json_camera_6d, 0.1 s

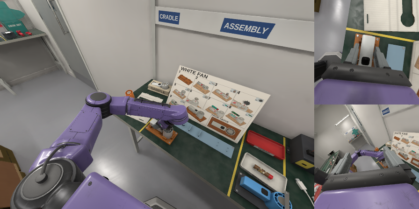R 276 42 120, -58 -53 62, 77 -13 62, 94. L 1 114 696, -46 33 83, 61 -57 56, 44. Base. Camera 1544, 0 -70 -72
{"right": {"position": [0.276, 0.042, 0.120], "rotation": [0.252, -0.838, -0.483, 0.772, -0.126, 0.623], "gripper": 0.094}, "left": {"position": [0.001, 0.114, 0.696], "rotation": [-0.650, -0.757, -0.059, 0.608, -0.565, 0.558], "gripper": 0.044}, "base": [0.000, 0.000, 0.000]}

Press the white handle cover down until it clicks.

{"right": {"position": [0.276, 0.042, 0.120], "rotation": [0.252, -0.838, -0.483, 0.772, -0.126, 0.623], "gripper": 0.094}, "left": {"position": [0.000, 0.103, 0.688], "rotation": [-0.650, -0.757, -0.059, 0.608, -0.565, 0.558], "gripper": 0.044}, "base": [0.000, 0.000, 0.000]}
